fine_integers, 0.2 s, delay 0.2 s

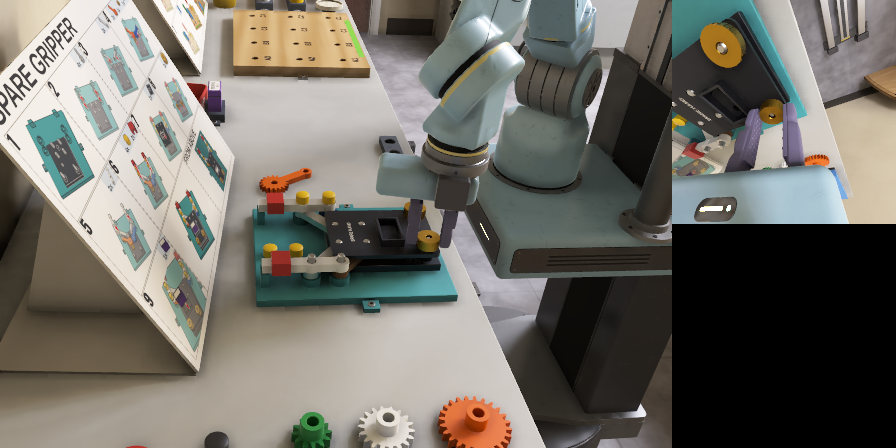R 359 411 904, 0 0 -100, -97 24 0, 25. Camera 583 1030 1337, -14 -82 -55, -99 12 7
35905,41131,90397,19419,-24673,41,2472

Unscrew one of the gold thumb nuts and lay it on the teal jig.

36164,40163,90404,27870,-14484,44,1673
